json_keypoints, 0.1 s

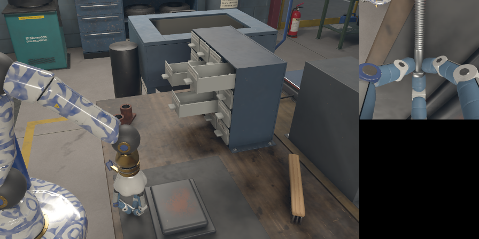R 375 126 14, 0 1 -100, 81 59 0, 8, tips 0 -13 145, 10 6 145, -11 6 145. Camera 706 -448 729, -27 81 -53, 95 31 0
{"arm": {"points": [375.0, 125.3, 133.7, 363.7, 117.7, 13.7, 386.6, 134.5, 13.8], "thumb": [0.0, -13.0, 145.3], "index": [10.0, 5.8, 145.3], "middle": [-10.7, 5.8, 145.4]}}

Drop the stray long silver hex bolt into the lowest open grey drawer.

{"arm": {"points": [374.8, 126.5, 147.4, 367.1, 121.5, 27.3, 383.2, 133.3, 27.4], "thumb": [0.0, -1.0, 139.3], "index": [-6.6, -4.0, 134.8], "middle": [6.0, -2.9, 135.2]}}
